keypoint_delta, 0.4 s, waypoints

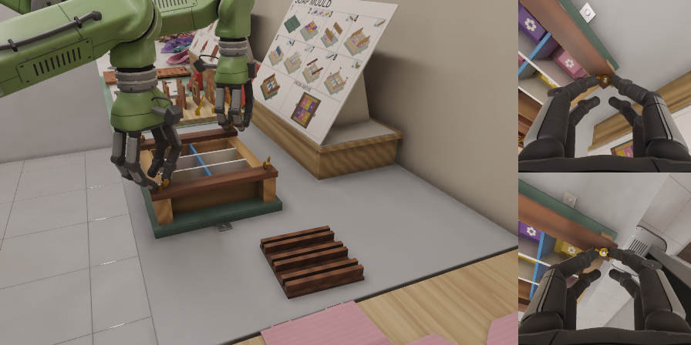R -182 307 595, 0 100 0, -63 0 -78, 13, tips 18 -15 147, 18 14 147, -18 14 146, -18 -14 146. L -54 307 855, 0 100 0, 32 0 95, 14, tips 19 15 147, 18 -15 147, -18 -14 147, -18 14 147. Base. Camera 407, 0 45 89, 100 1 0

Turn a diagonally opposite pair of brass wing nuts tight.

R516500506507500471491500527t501501499i500500500m500500500r500499500 L488500490518500475482500523t499499499i500501499m500500500r500500500 B500500500
